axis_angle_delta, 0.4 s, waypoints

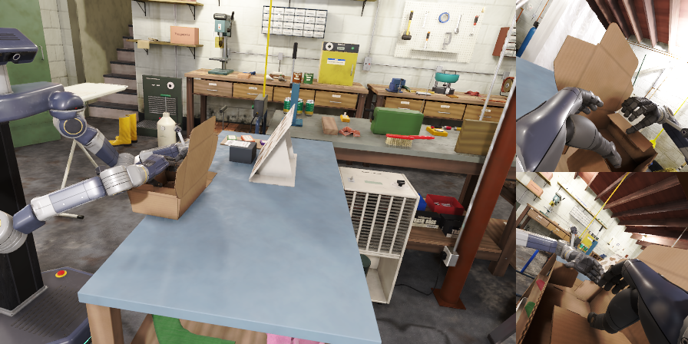R 559 91 106, 7 68 -73, 8 73 68, 46, tips 15 16 125, 21 77 125, 4 78 125, -12 78 121, -27 80 109. L 545 232 102, -7 -99 -14, -94 11 -32, 86, tips 15 3 124, 21 -97 126, 4 -98 125, -12 -97 122, -24 -100 104. Base. Camera 1120 -826 575, -23 90 -38, 96 27 7

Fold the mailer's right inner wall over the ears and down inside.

right position: 0.1 0.0 -0.2; rotation: -0.26 0.78 -0.57 0.1; gripper: 5.5; thumb: 0.0 -0.9 0.0; index: 0.0 0.0 0.0; middle: 0.0 0.0 0.0; ring: 0.0 0.0 0.0; little: 0.0 -0.1 0.0
left position: 0.1 0.1 -0.6; rotation: -0.45 -0.89 0.10 1.0; gripper: 6.3; thumb: 0.0 -0.7 0.1; index: 0.0 1.5 0.0; middle: 0.0 1.5 0.1; ring: -0.1 1.5 0.0; little: -0.3 1.6 0.5
base: 0.0 0.0 0.0
